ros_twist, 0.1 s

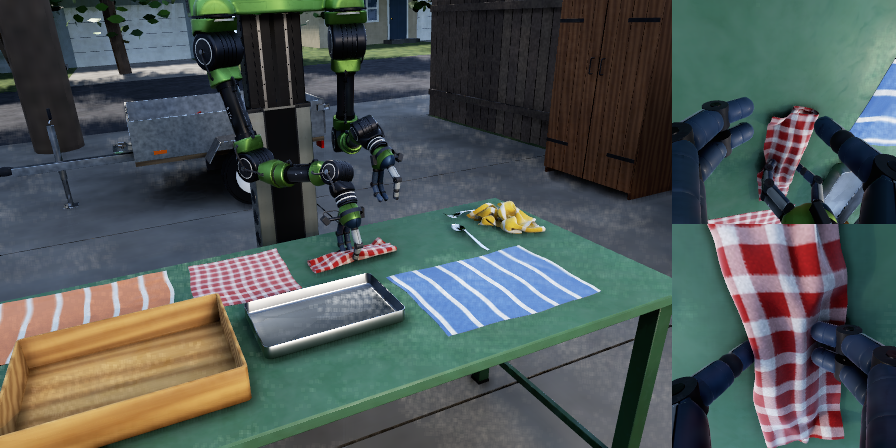R 551 10 21, 0 0 -100, -100 -4 0, 41, tips 0 -29 145, 12 30 146, -12 30 146. L 449 190 133, 34 0 -94, 92 20 34, 49, tips 0 34 145, 12 -32 147, -12 -33 147. Base. Camera 1787 -504 673, -86 33 -39, 38 93 -5

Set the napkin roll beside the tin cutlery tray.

right_twist: {linear: {x: -0.011, y: 0.006, z: 0.001}, angular: {x: 0.00, y: 0.00, z: 0.00}}
right_gripper: {position: 0.044}
right_thumb: {thumb_x: 0.000, thumb_y: 0.000, thumb_z: 0.000}
right_index: {index_x: 0.000, index_y: 0.000, index_z: 0.000}
right_middle: {middle_x: 0.000, middle_y: 0.000, middle_z: 0.000}
left_twist: {linear: {x: 0.000, y: 0.000, z: 0.000}, angular: {x: 0.00, y: 0.00, z: 0.00}}
left_gripper: {position: 0.049}
left_thumb: {thumb_x: 0.000, thumb_y: 0.000, thumb_z: 0.000}
left_index: {index_x: 0.000, index_y: 0.000, index_z: 0.000}
left_middle: {middle_x: 0.000, middle_y: 0.000, middle_z: 0.000}
cmd_vel: {linear: {x: 0.000, y: 0.000}, angular: {z: 0.00}}
